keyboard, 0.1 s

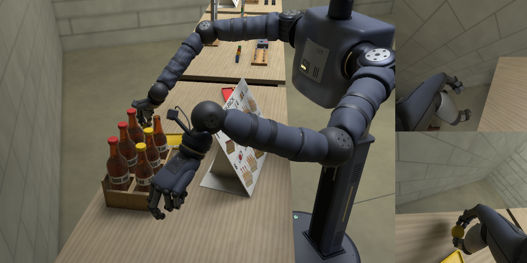R -241 835 1354, 0 100 0, -64 0 77, 25, tips 15 25 124, 24 65 125, 6 66 125, -9 41 57, -21 41 52. L -73 590 606, 0 100 0, 75 0 66, 44, tips 15 -17 125, 24 -76 126, 7 -77 125, -10 -40 66, -21 -39 59. Base. Camera 903, -1 54 84, 100 2 0

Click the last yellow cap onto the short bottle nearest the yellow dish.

R> d5 r20 s14 q5 x15 thumb 0 1 0 little 0 1 -1
